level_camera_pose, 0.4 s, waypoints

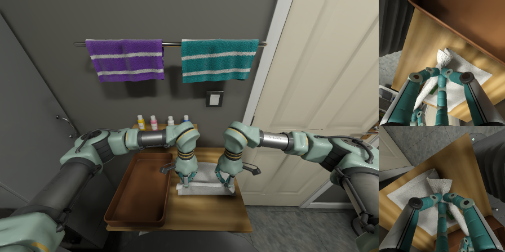R 156 503 300, -1 99 -10, -87 -6 -49, 5, tips 0 -9 147, 8 6 148, -11 7 144. L -14 503 302, 0 99 -10, -86 5 51, 0, tips 0 6 147, 8 -9 148, -6 -3 140. Base. Head 0 35. Camera 599, 0 58 82, 100 0 0
R539626325499599490413494451005t500500500i500500500m500500500 L497626326500599490414505551000t500500500i500500500m500500500 B500500500 E500500

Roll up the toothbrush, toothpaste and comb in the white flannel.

R539626326499599489413494452004t500518490i478486483m516490490 L496626326499599489414505551002t500484490i478517484m506503496 E499500
